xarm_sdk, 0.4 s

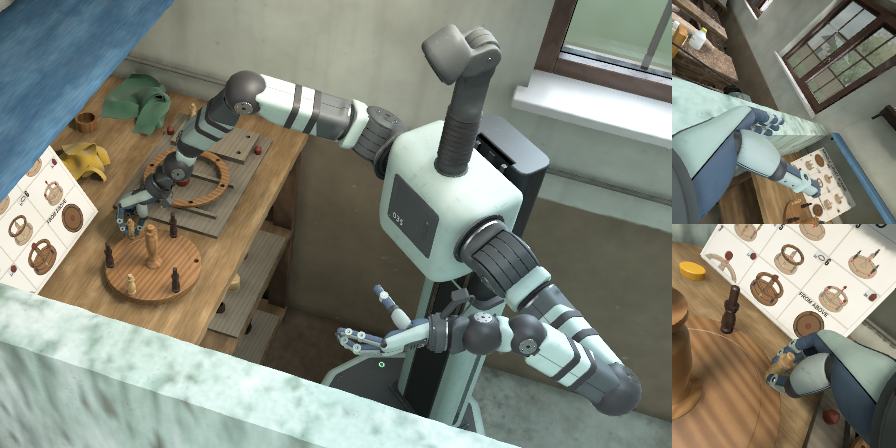R 542 -485 51, 23 24 -94, 77 -64 2, 10, tips 12 28 104, 20 51 105, 5 51 104, -8 36 47. L 420 217 446, 34 -93 11, -92 -31 25, 81, tips 13 10 103, 18 -89 104, 3 -89 105, -11 -90 102. Base. Camera 1026 869 1553, -44 -54 -72, -83 55 9
right.set_servo_cartesian([542.2, -485.4, 51.3, 178.7, -19.3, 50.5])
right.set_gripper_position(110)
right.move_thumb(12.0, 27.9, 104.3)
right.move_index(19.7, 50.9, 105.0)
right.move_middle(4.6, 51.1, 104.3)
right.move_ring(-8.2, 36.4, 46.5)
left.set_servo_cartesian([420.1, 216.8, 445.6, 67.2, -74.3, 42.1])
left.set_gripper_position(850)
left.move_thumb(12.6, 10.3, 103.3)
left.move_index(17.7, -89.0, 104.3)
left.move_middle(3.4, -89.5, 105.3)
left.move_ring(-10.6, -90.1, 102.1)
base.move(0.0, 0.0, 0.0)

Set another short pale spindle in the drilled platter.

right.set_servo_cartesian([542.1, -485.5, 47.7, 179.0, -19.2, 50.4])
right.set_gripper_position(134)
right.move_thumb(12.0, 26.9, 104.3)
right.move_index(19.7, 52.0, 105.0)
right.move_middle(4.6, 52.1, 104.4)
right.move_ring(-8.2, 36.5, 46.5)
left.set_servo_cartesian([421.1, 216.2, 445.5, 67.3, -74.3, 42.0])
base.move(-0.2, -0.1, 0.0)
